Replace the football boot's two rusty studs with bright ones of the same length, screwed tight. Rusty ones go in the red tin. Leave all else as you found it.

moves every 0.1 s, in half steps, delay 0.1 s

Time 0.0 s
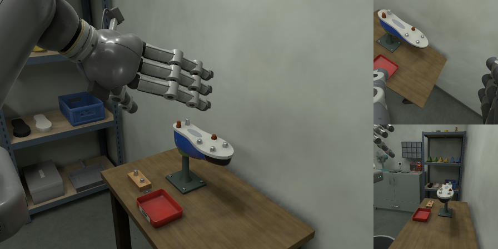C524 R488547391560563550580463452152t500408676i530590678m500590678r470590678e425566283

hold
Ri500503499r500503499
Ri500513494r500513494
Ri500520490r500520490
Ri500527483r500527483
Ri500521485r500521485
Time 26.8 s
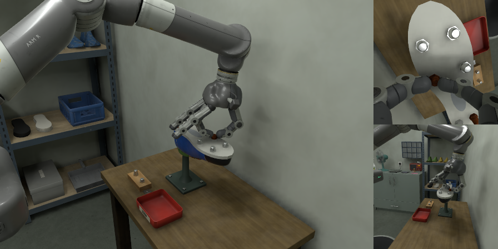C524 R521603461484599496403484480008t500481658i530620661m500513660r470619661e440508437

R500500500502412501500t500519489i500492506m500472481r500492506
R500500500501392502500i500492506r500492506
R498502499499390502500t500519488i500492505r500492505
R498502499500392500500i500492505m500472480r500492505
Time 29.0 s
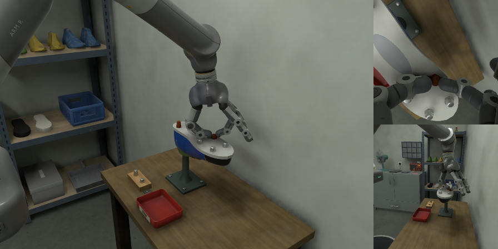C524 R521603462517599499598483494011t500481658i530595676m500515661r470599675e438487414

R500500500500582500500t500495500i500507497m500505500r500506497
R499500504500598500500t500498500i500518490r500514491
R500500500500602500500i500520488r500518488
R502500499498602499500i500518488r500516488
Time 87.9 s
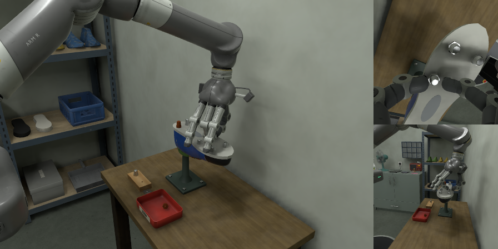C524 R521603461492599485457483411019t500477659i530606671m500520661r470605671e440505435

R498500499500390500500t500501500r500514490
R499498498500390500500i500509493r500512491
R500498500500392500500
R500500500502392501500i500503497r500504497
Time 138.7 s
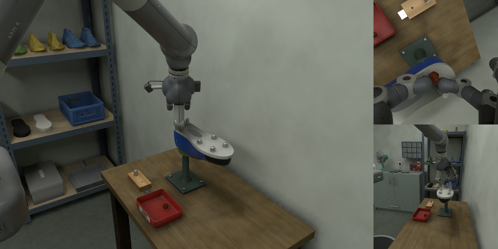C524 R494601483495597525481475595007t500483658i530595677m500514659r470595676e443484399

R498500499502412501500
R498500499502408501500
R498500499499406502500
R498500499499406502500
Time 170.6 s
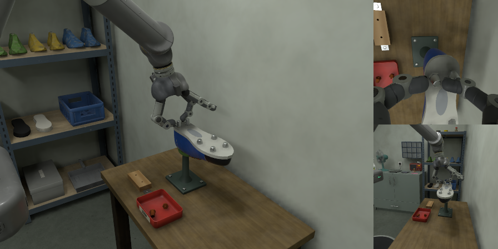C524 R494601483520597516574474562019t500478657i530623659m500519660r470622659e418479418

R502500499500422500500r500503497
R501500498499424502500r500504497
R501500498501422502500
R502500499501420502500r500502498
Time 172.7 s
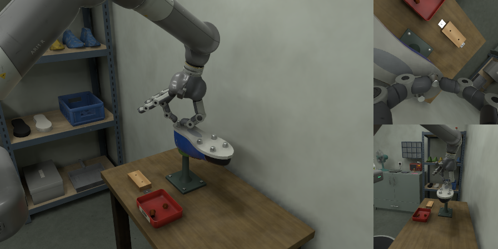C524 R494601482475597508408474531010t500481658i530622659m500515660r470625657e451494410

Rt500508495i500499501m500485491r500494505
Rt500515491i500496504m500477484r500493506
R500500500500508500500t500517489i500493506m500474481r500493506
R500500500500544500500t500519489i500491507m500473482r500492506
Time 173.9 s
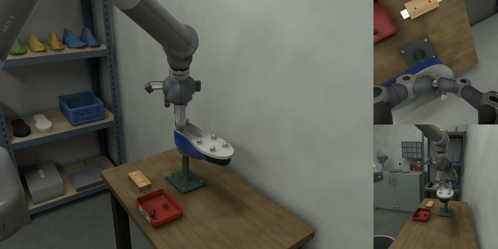C524 R494601483501597525505475597007t500483658i530606671m500513660r470602673e431480409

R498502499500578500500r500495502
R498502499500576500500
R498502499500576500500i500496502r500496502
R498502499500576500500
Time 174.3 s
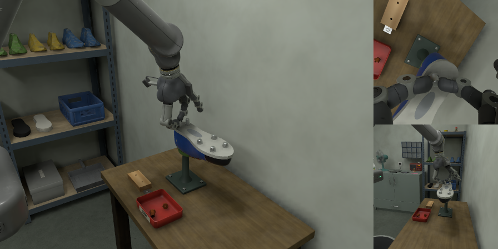C524 R494601483515597520559474577007t500483658i530600674m500513660r470596675e421479415

R498502499500578500500
R499502498498582499500
R499502498498584499500i500498501
R499502498498590499500e457532563
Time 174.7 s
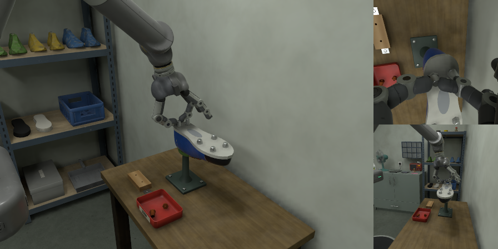C524 R494601483523597510590475536007t500483658i530597676m500513660r470595676e414481423

R499502498498596499500
R499502498498604499500
R501502498499612498500
R501502498499614498500
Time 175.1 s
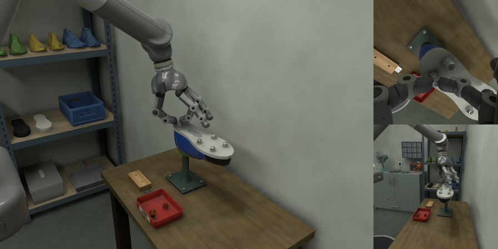C524 R494601483523597491591475466007t500483658i530596676m500513660r470595676e407489437

R501502498498616499500
R499502498498616499500
R499504498498616499500
R499504498498586499500
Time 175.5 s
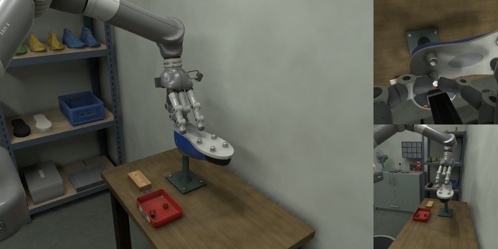C524 R494601482506597475521475406007t500483658i530596676m500513660r470595676e411506451

R499504498498538501500
hold
hold
R497502497498498499500t500513492m500480488
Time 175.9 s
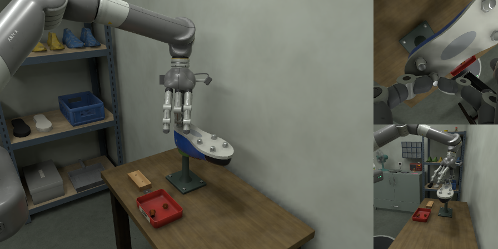C524 R494601482498597475494475403007t500483658i530596676m500513660r470595676e413509452

Rt500504498m500493497
Rt500499500m500501500
R496504499498492501500t500498500m500502500
R496504499499454502500t500497500m500504500
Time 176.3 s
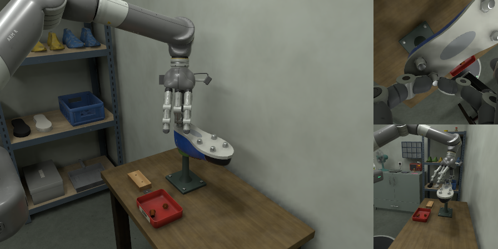C524 R494601482499597474494474403009t500481659i530596676m500513660r470595676e412509452

R496502499500414500500t500495499i500502499m500505500r500502499
R496500499500396500500i500515491m500506500r500515491
R498500499500392500500t500498500i500520488m500504500r500517491
R500500500500394500500i500519487m500502500r500516490
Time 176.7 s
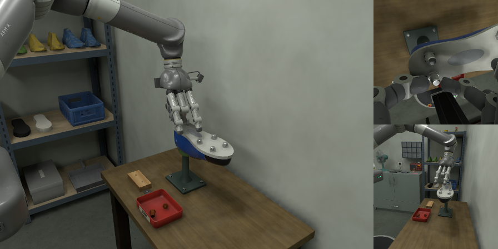C524 R494601482514597478553474419019t500477658i530604672m500519660r470603672e407498445

R499498498500394500500t500501500i500514490r500515489
R499498498502396501500i500510492r500512491
R499498498502398501500r500509493
R501498498502402501500i500503497r500504496
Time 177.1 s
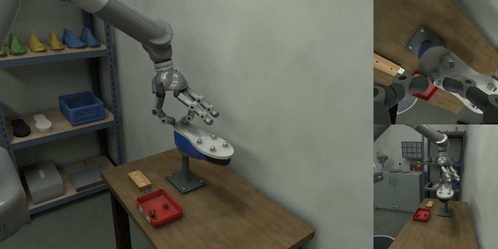C524 R494601482524597492593475474019t500478658i530621660m500520660r470620661e407488435

R501498498502406501500
R501498498502412501500i500501499r500501499
R501498498502420501500r500505496
R501500498502424501500r500505496
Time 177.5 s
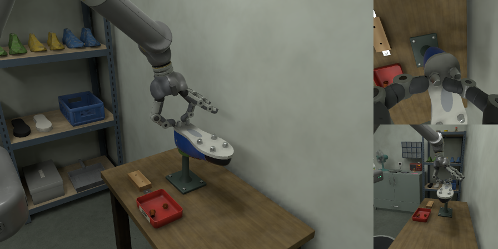C524 R494601482523597511587475543019t500478658i530624657m500520660r470620661e415480422

R502500499502422501500
R502500499501422502500e543500466
R502502499499424502500
R502502501499422502500
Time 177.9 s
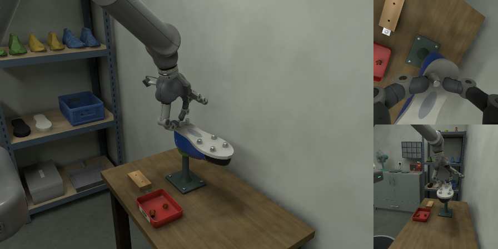C524 R494601482511597523541474588019t500478658i530624657m500520660r470624658e426479411

R502500499501420502500
R502500499501416502500
R502500499501414502500
R502500501502412501500
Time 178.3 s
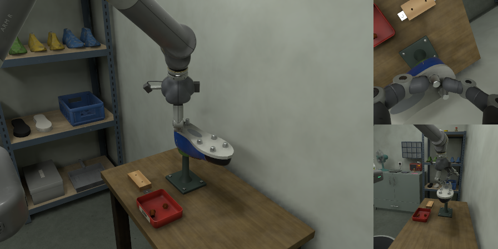C524 R494601482497597525490475596019t500478658i530624657m500520660r470623658e434482408

R502500501502408501500
R502502501499406502500
R501502502499404502500
R501500502500408500500
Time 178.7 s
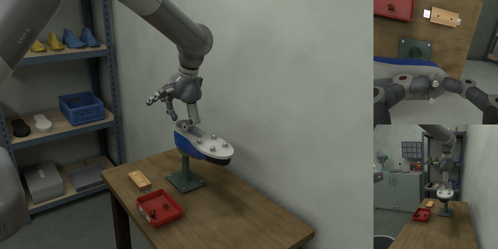C524 R493601482481597518430474567019t500478658i530624657m500520660r470623658e446489407

R500500500500442500500
hold
hold
hold
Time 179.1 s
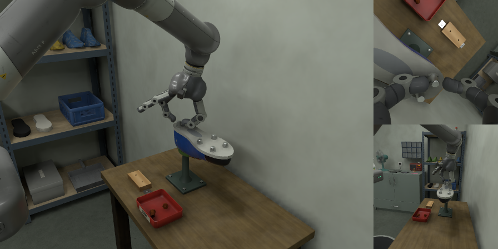C524 R493601482475597508408474530019t500478658i530624657m500520660r470623658e451494409

Rt500504500m500496500
Rt500505500m500495500
Rm500495500
Rt500504500m500495500
Rt500498500m500495500
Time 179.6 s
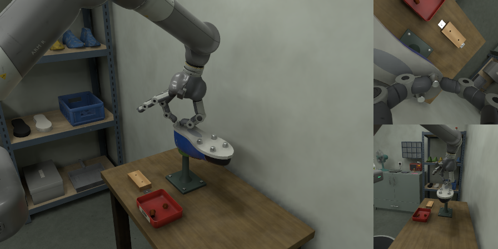C524 R494601482475597508408474530011t500481658i530624657m500516660r470623658e451494409

Rt500502498i500500501m500495497r500501499
Rt500509494i500496504m500485490r500498502
R500500500500508500500t500516490i500493506m500477484r500494505
R500500500500544500500t500518489i500493506m500475483r500491507
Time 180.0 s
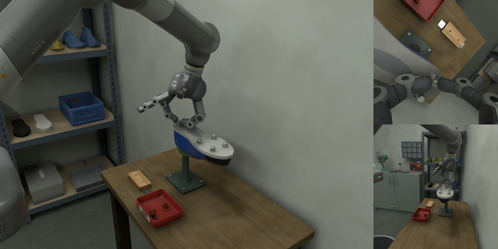C524 R493601482475597508409474531008t500481658i530622659m500513659r470622660e451494409

R500500500500584500500t500519488i500492506m500474483r500491507e463464490
R498500499500598500500i500492506r500494504
R498500499500598500500t500519488i500492506r500498502
R498502499500594500500i500492505
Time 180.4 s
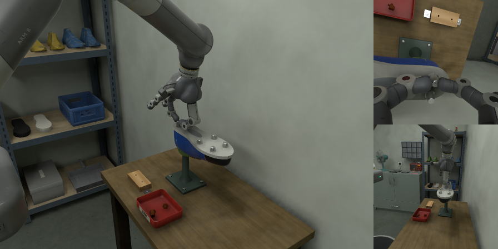C524 R494601483487597522451474583007t500482658i530612667m500513659r470607671e442486407

R498502499500590500500i500492505r500501499
R498502499499586502500i500493504r500499501
R498502499499582502500i500493504r500496502
R498502499500578500500
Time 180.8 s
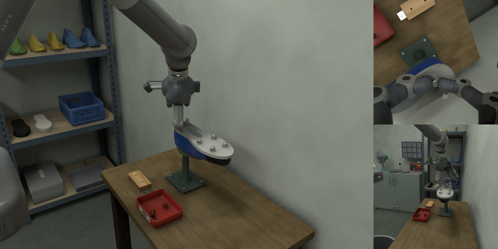C524 R494601483503597526513474596007t500482658i530603673m500513659r470607671e431480409

R498502499500576500500
R498502499500576500500i500497501m500473482r500496502
R498502499500576500500r500495502
R498502499500576500500i500497501r500495502
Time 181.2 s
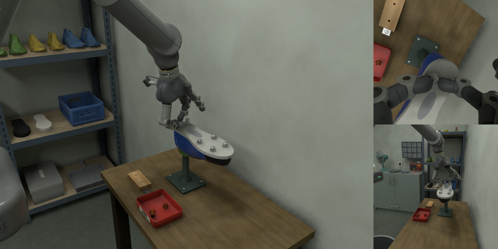C524 R494601483517597520564474572007t500483658i530598675m500513660r470601674e421479415

R498502499498578499500i500497501r500495502
R498502499498580499500i500497501r500495502
R499502498500584500500e454524558
R499502498500590500500
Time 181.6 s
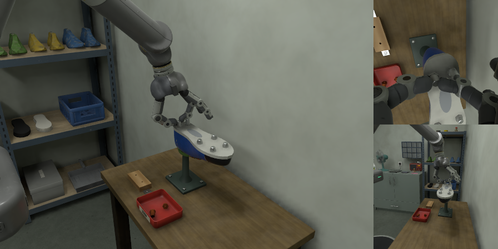C524 R494601483524597508592474530007t500483658i530595676m500513660r470596676e414480422

R499504498498596499500
R501504498498604499500
R501502498498610499500
R501502498498614499500
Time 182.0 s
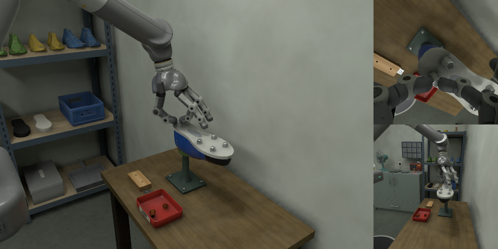C524 R494601483523597489587475458007t500483658i530594676m500513660r470595676e406489437

R501504498498616499500
R499504498498616499500
R499502498498616499500
R499502498498584499500
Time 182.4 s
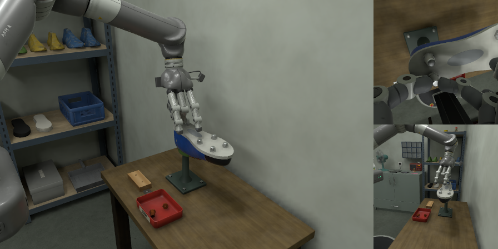C524 R494601482503597475512475404007t500483659i530594676m500513660r470595676e410506451

R499504498498536499500
R496504499498508499500
hold
Rt500518488m500474483
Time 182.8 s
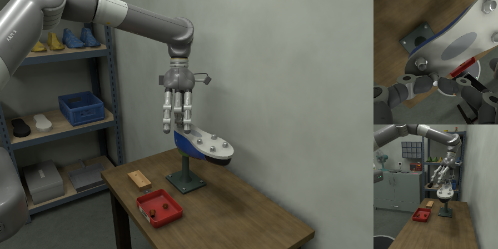C524 R494601482500597475496475403007t500483658i530594676m500513660r470595676e412509452

Rt500509494m500487493
Rt500499500m500499500
Rt500498500m500501500
Rt500497500m500503500
R498504499499472502500t500496500m500504500
R498502499499428502500t500496500i500510495m500506501r500510495
R496498499500402500500i500517491m500505501r500517491
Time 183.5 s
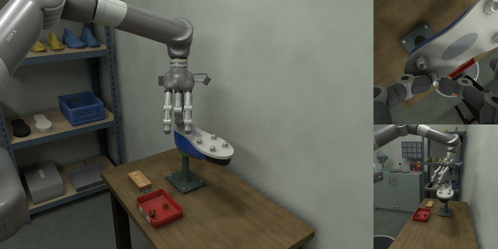C524 R494602482503597475511474404014t500479658i530595676m500516660r470595676e410506451

R496498499500396500500t500499499i500517490m500503500r500517490
R499498498500394500500i500516489m500501500r500516489
R500500500500396500500i500513491r500513490
R499498498501396498500i500509493
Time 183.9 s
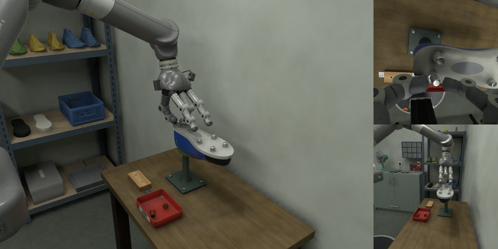C524 R494601482520597484577475442019t500478658i530616664m500520660r470616664e406493441

R499500498502398501500i500506495r500506495
R501498498502402501500r500504497
R502496499502406501500i500503497
R501496498502410501500
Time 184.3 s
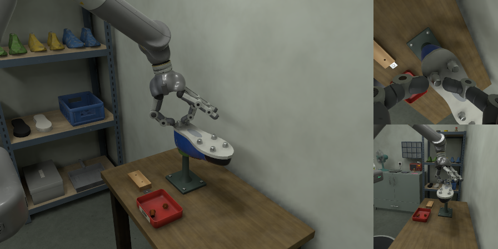C524 R494601483525597503596474512019t500478657i530621661m500520660r470624657e411482426

R501498498502416501500
R501498498502420501500i500503497
R502500499500422500500i500503497
R502502499499424502500i500503497
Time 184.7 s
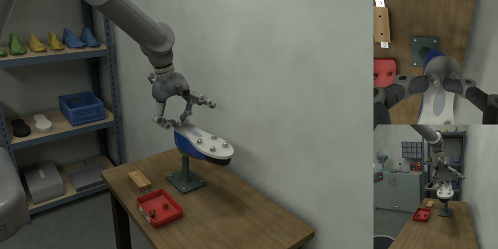C524 R494601483520597516574474562019t500478657i530619662m500520660r470625657e418479417

R502502499501424502500i500503497
R502502499501424502500i500503497
R502500499501422502500i500504496
R502502501501418502500e546516484
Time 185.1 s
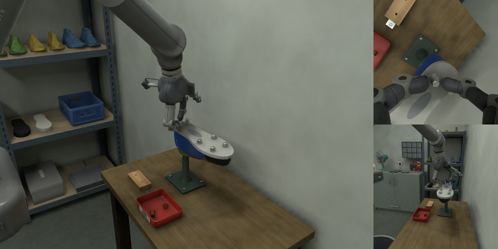C524 R494601483506597525519475595019t500478657i530616665m500520660r470625657e431480408

R502502499499416502500i500506495
R502500501500414500500
R502500501502412501500
R502500501501408502500i500505496
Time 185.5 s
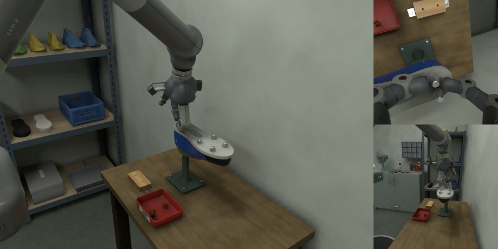C524 R494601483489597523457475587019t500478657i530617663m500520660r470625657e441485407

R502500501499402502500i500505496
R501502502500402500500i500505496
R500502500500432500500i500504496
R500500500i500503497
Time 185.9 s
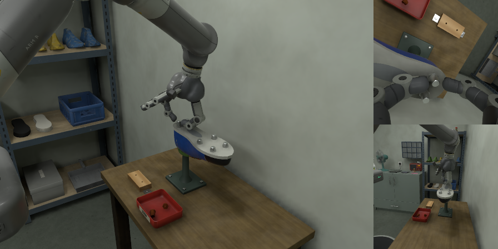C524 R494601483477597512414474544019t500478657i530622660m500520660r470625657e449492408

hold
hold
R500502500t500502500m500497500
Rt500505500m500495500
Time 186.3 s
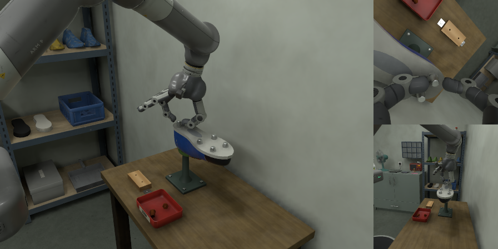C524 R494601483476597509409474534019t500478657i530625657m500520660r470625657e451494409

Rm500495500
Rm500495500
Rt500498500m500495500
Rt500501499i500499501m500495498r500499501
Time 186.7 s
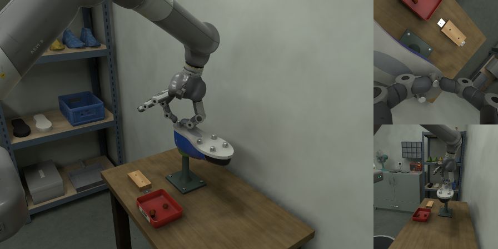C524 R494601482476597509410474534011t500481658i530625657m500515660r470625657e451494409

Rt500509495i500494505m500485491r500494505
R501500498500508500500t500516491i500493506m500477483r500493506
R501500498500544500500t500517489i500492506m500474481r500492506
R498500499500582500500t500519489i500492506m500473482r500492506
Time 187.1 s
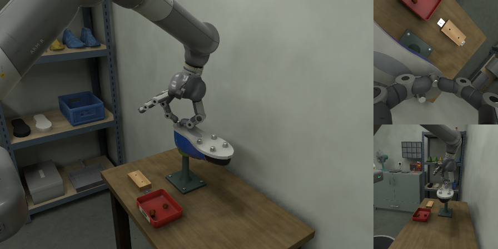C524 R494601483477597511412474540008t500482657i530619662m500513659r470619662e449492408

R498500499500596500500i500492506r500492506
R498500499499598502500i500492505r500492505
R496502499499596502500i500492505r500492505
R496502499500590500500i500492505r500492505
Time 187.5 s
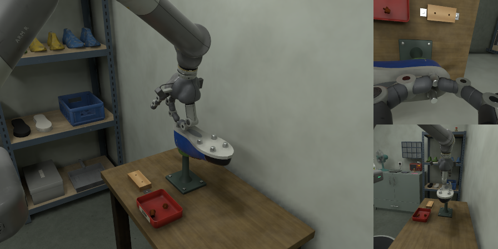C524 R494601483487597522453475584007t500482658i530610668m500513660r470610668e442486406

R496502499500584500500i500492505r500492505e446476516
R498502499500582500500i500492504r500492504
R498502499500580500500
R498502499500578500500t500518488i500495502r500495502
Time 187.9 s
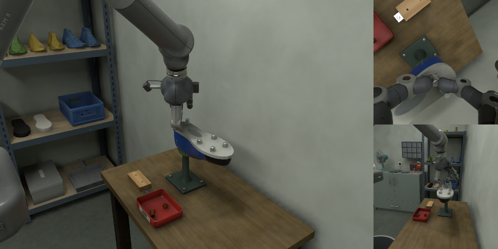C524 R494601483504597525515475596007t500483658i530600674m500513660r470600674e430480409

R498502499500578500500
R498502499500576500500
R498502499500576500500
R498502499500580500500
